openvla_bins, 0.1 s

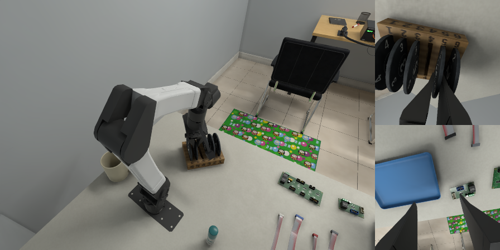R 571 247 510, -2 73 69, -84 -39 39, 75. L 30 76 731, -6 49 87, -98 14 -14, 13. Camera 648, 0 -71 -70

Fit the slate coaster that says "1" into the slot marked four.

128 128 128 128 128 128 255 128 128 128 128 128 128 6
